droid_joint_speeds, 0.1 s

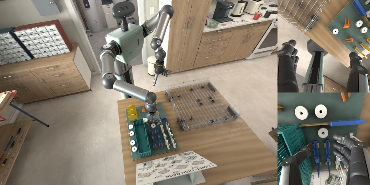R joints 89 43 -103 70 -74 6 64, 620 -355 103, 3 4 -100, 60 80 5, 48, tips 0 -33 145, 23 32 147, 0 32 147, -23 32 147. L joints 129 -5 -119 93 -54 37 -80, 479 -79 288, 0 0 -100, 0 -100 0, 126, tips 0 76 145, 23 -74 147, 0 -74 147, -23 -74 147. Torso joints 835. Base. Camera 914 -732 1014, -49 45 -75, 75 66 -10

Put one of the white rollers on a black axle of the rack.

[-0.12, -0.07, -0.01, -0.10, 0.10, -0.03, -0.02, 0.62, 0.000, 0.000, 0.000, 0.000, 0.000, 0.000, 0.000, 0.000, 0.000, 0.000, 0.000, 0.000, 0.00, 0.01, -0.01, 0.00, 0.00, 0.00, -0.01, 0.00, 0.000, 0.000, 0.000, 0.000, 0.000, 0.000, 0.000, 0.000, 0.000, 0.000, 0.000, 0.000, -0.002, 0.000, 0.000, 0.00]
